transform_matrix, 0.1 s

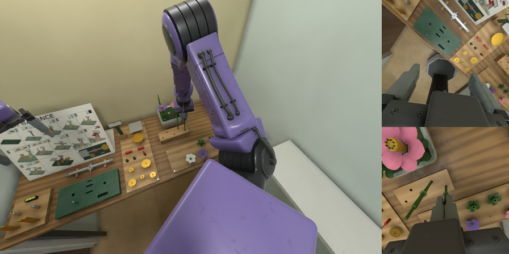R 423 -465 146, 6 -6 -100, -69 -73 0, 6. L 565 38 405, 0 0 -100, 0 -100 0, 94. Base. Head -55 52. Camera 93 -61 730, 35 -50 -79, -82 -57 0
right matrix: 0.725 -0.686 0.064 0.423 -0.684 -0.728 -0.056 -0.465 0.085 -0.003 -0.996 0.146; gripper: 0.006
left matrix: 1.000 0.000 0.000 0.565 0.000 -1.000 0.000 0.038 0.000 0.000 -1.000 0.405; gripper: 0.094
base: 0.000 0.000 0.000
head: -0.958 0.911

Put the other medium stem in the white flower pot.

right matrix: 0.725 -0.686 0.064 0.423 -0.684 -0.728 -0.057 -0.465 0.085 -0.003 -0.996 0.159; gripper: 0.000
head: -0.956 0.911
